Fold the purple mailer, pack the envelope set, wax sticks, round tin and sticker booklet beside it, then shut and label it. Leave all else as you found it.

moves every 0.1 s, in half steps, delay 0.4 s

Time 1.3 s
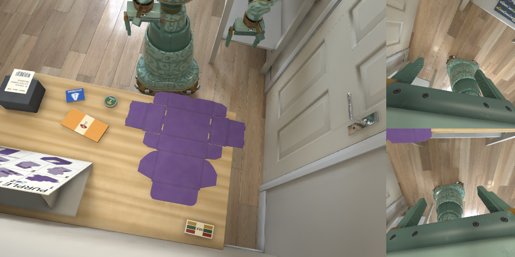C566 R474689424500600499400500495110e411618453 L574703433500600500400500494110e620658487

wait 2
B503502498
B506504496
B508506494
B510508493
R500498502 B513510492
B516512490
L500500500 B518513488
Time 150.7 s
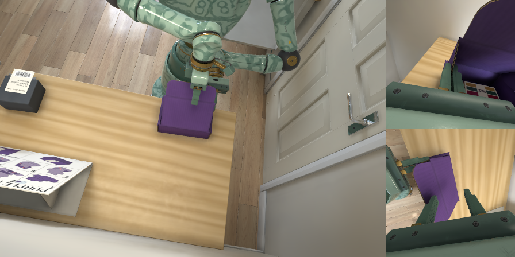C566 R520680353497596473490472404056e461630407 L541710356491521403400498509002e618691410

R503548530514500500500
R503556520516500500500
R500558506514500500500
R500554494516498500500
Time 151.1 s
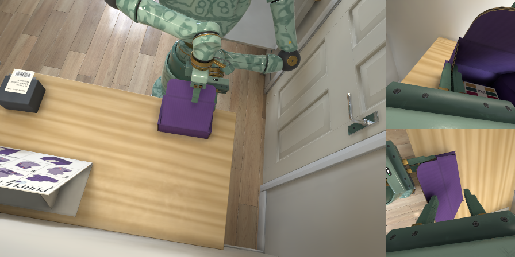C566 R521683358499597476490476403056e460630407 L541710356491520403400498509002e618691410

R498546486518498498500
R498536484516500498500
R498526486512500500500
R500508496502500500500
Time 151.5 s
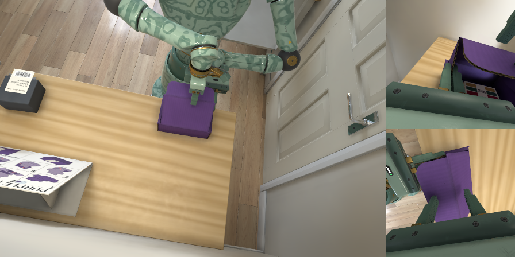C566 R521694361499599487489487401056e460636406 L541710357491520403400498509002e618691410

R500492506494500500500
R500476512488500500500 L500500500
R500470512486500502500
R500478508
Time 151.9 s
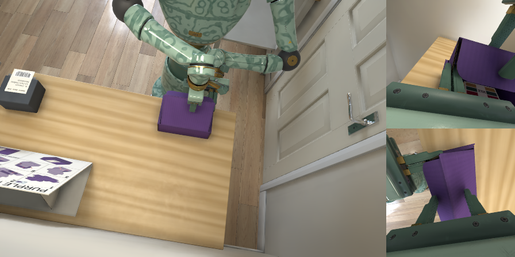C566 R521700358500600498490498401056e466642405 L541710356491521403400498509002e618691410

R500492502496500500500
hold
R500500500
L500500500500500500518
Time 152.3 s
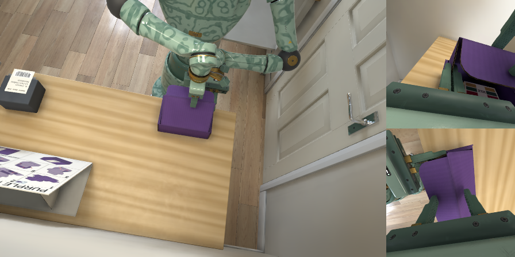C566 R521695360499600490490490401056e462639405 L541710356491521403400498509002e618691410

hold
hold
hold
L500498506
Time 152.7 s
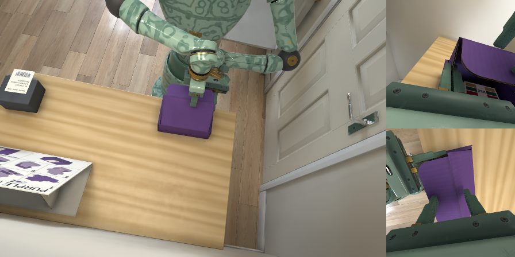C566 R521695361500599489490490401056e462638406 L541710356491521403400498509002e618691410

L503496532
L509494554502500500500
L527492545512504504500e538496517
L549492521524510507500e570460506
L568496490534514513500e600418503
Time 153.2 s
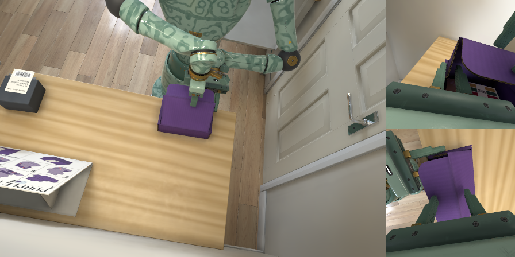C566 R521695361500599490490490401056e462638406 L541710357491521403400498509020e618691410

L573498466544518515500
L555506446557522518500
L528512435565524522500
L506514432563524522500
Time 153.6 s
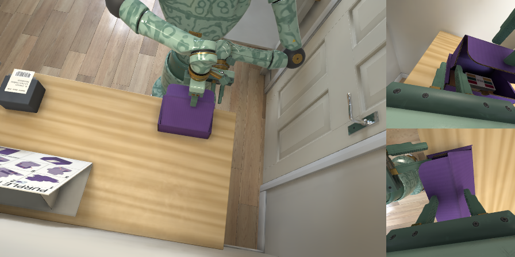C566 R521695361500599490490490401056e461638406 L547709365487530406401494512020e627690414

L492512434557524520500e493436466
L488512436551522519500e473448455
L488510438546518517500e459472453
L488512442546516517500e447510457
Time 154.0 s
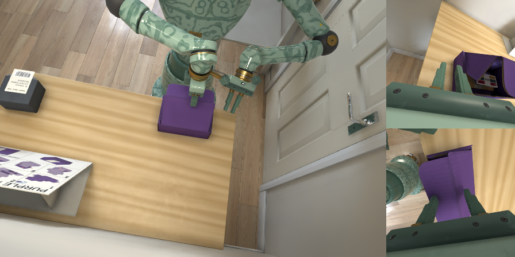C566 R521695361500599489490489401056e461638406 L559711355468561428406474520020e645667414

L487514448544516515500e435530458
L483516458538516515500
L481516463534514513500
L481516465534514513500
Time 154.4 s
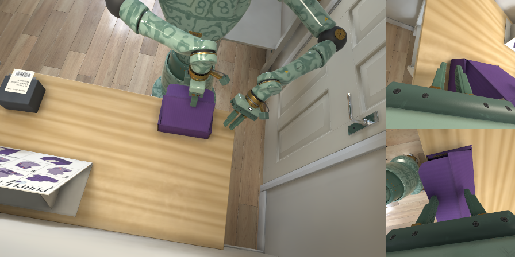C566 R521695361500599490490490401056e461638406 L557714341449577462414453520020e641657406

L461526479526510511500
L434540498516506506500
L418548514508502502500
L417546522
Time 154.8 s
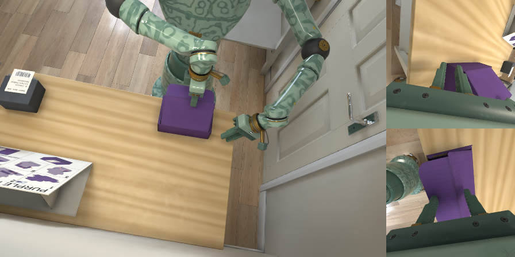C566 R521695361499599490490490401056e461638406 L554718331437578492422439513020e624663396

L442532516
L476512507
hold
L502500500
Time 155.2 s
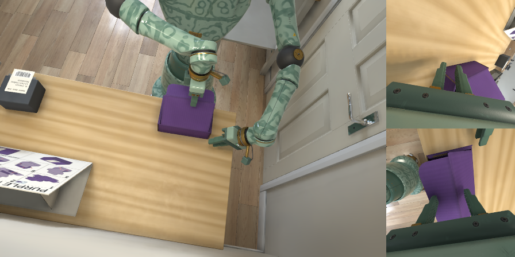C566 R521695361500599490490490401056e462638406 L541725329433574507427432508020e603668391

hold
hold
L494498510
L487498522
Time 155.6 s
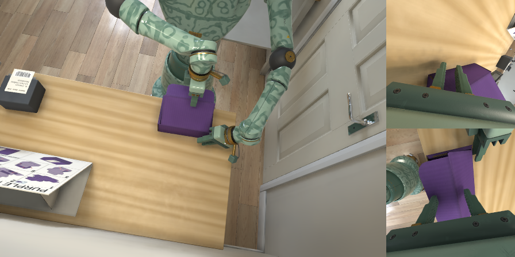C566 R521695361500599490490490401056e461638406 L533730331433574507427432508020e599670391

R500514498504500500500 L483500524
R500532494510500500500 L484498516
R500544492508500500500 L488498508
R500548494
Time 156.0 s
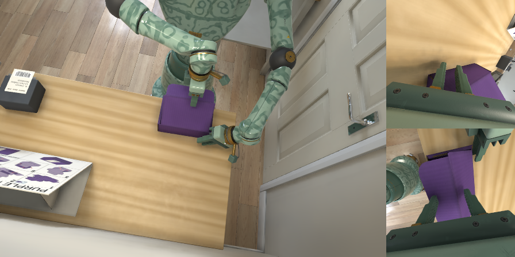C566 R521695361500599490490490401056e461638406 L533730332433574507427433508020e600670391

R500548498490500500500
R500548500478500503500
R498542504466502505500
R500536508458502505500
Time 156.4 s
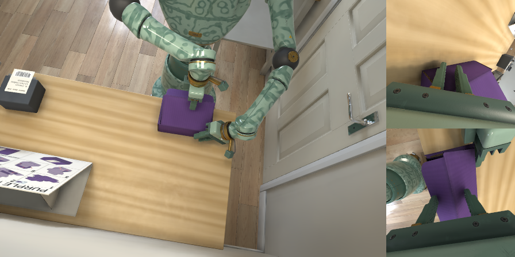C566 R521700359500600495490495401056e464642405 L530730335433574507426433508020e603671392

R502530516476500501500
R503524522506498498500 L500500500
R503520520528498497500
R500514514542500497500
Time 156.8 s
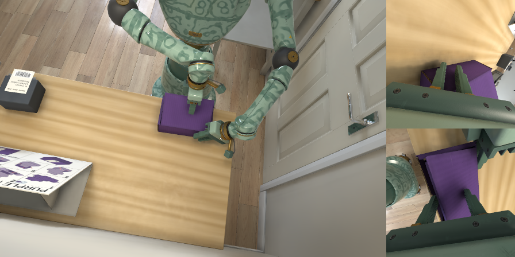C566 R521709359498598480489480403057e461647406 L530730335433574507427433508020e603671392

R502508510534500495500
R502506506518500498500
hold
hold
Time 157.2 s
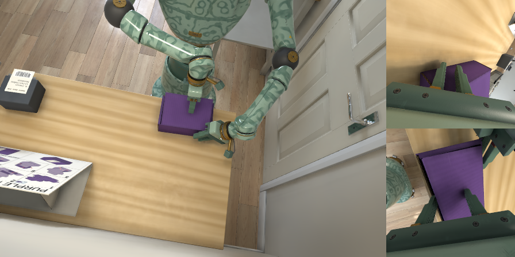C566 R522714362498597478490478403058e459649406 L530730335433574507427433508020e603671392

R502508510514498498526
R504510518524498495500
R504510514528500495500
R502506508524500497500
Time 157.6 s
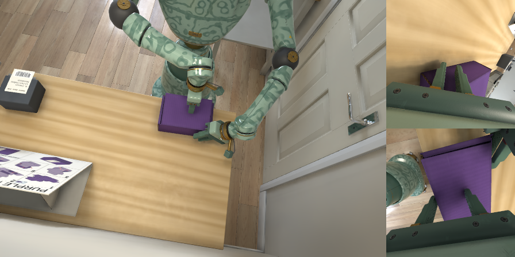C566 R522714363499600492489492401058e462650406 L530730335433574507427433508020e603671392

R500510506516498500500
R500514504
hold
hold
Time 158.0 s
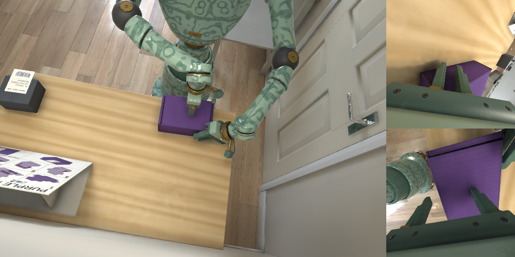C566 R522716365501600505490505401084e465651406 L530730335433574507427433508020e603671392

hold
R496470502500500500460 L520480491500500500516e512482496
R484438500494500500460 L540460483
R448438493476500503460 L556448484
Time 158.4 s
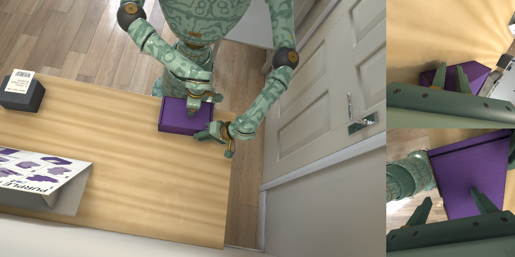C566 R522717365501599511491511401084e467653406 L530730335433574507427433508020e603671392

R408462489456500505486 L562446492
R383480483444500506500 L564442496500500496500
R377488483442500506500 L562442500500500490500
R378492485442500506500 L552448515497500474500
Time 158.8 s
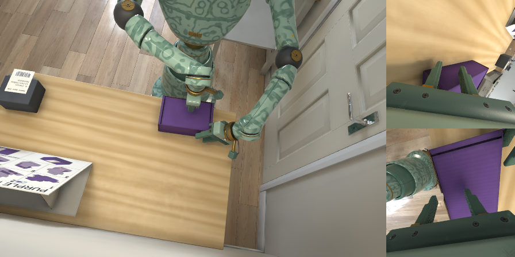C566 R521711365501600509491509401044e464648405 L534726333433574507427433508036e605668391

R379492483440500506500 L539454529497500454500
R377492483440500506500e396528583 L517468538494500440500
R376492487442500506500e407530593 L503480540494500436500
R376494493444500508500e415532602 L495486542494500434500
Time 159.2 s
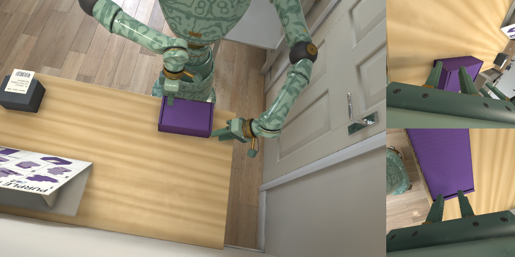C566 R498705362498596471491471405030e437645413 L547714332435576506424435508036e616661392

R378496501448500507500e425530610 L497488540494500438500
R378500515456500505500e437524614 L499492524495500460500
R381502527462500505500e447512615
R385504537468500505500 L500500502
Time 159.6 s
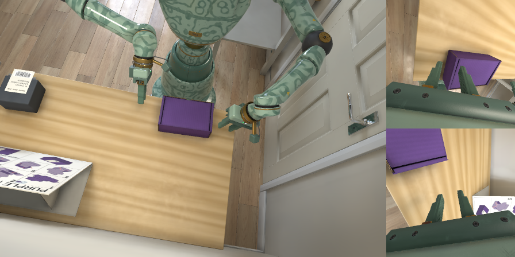C566 R471703359495574433492433427030e413650431 L553706339470595503405470510036e618647391

R389504547474500503500
R391508555480500503500
R392508557484500502500
R394510559484500502500
